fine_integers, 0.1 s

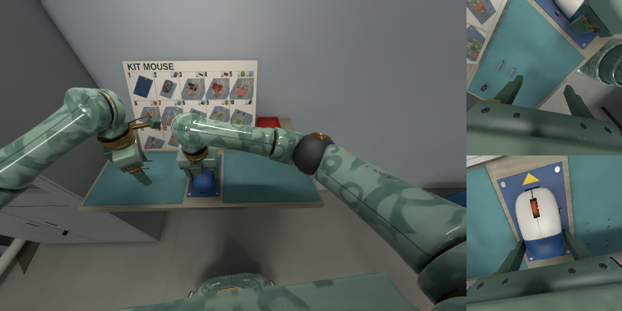R 458 63 33, 1 -1 -100, -8 -100 1, 77. L 455 228 100, 1 0 -100, -94 -35 -1, 83. Base. Head -6 51. Camera 166 -8 487, 63 -7 -77, -11 -99 0
45760,6269,3286,31328,-1326,236,7683,45496,22837,10014,-25816,17850,-83,8277,0,0,0,-1063,8853

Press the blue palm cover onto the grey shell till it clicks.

45788,6233,3198,31328,-1344,198,8563,45508,22825,9965,-25819,17852,-78,8277,-7,6,1,-1067,8845
